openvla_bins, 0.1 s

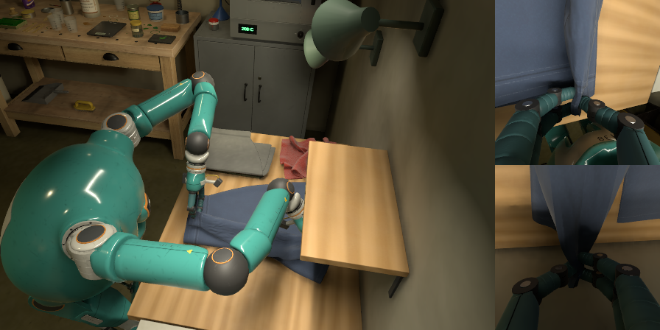R 231 225 1068, 61 66 43, 18 -65 74, 0, tips 0 -8 142, 12 8 144, -12 7 144. L -172 156 1177, -9 94 32, -14 31 -94, 0, tips 0 9 142, 12 -9 145, -12 -8 145. Base. Camera 1783, 3 -75 -66

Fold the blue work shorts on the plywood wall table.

128 128 128 128 128 128 0 128 128 128 128 128 128 128 128 128 127 130 124 128 128 128 0 128 128 128 128 128 128 128 128 128 129 132 128
